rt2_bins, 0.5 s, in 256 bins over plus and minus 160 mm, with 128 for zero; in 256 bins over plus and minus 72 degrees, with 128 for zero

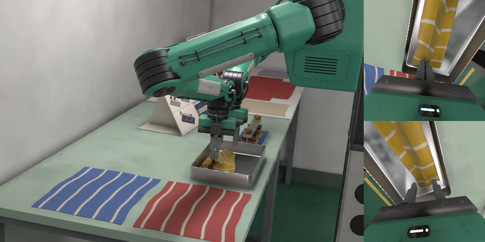R 320 -165 64, 0 -1 -100, 98 -22 1, 41. L 330 17 71, 0 0 -100, -100 -9 0, 2. Base. Camera 57 1608 614, 23 -94 -26, -97 -25 6

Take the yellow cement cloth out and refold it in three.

0 128 130 128 128 128 95 160 128 128 128 128 128 128 253 128 128 128
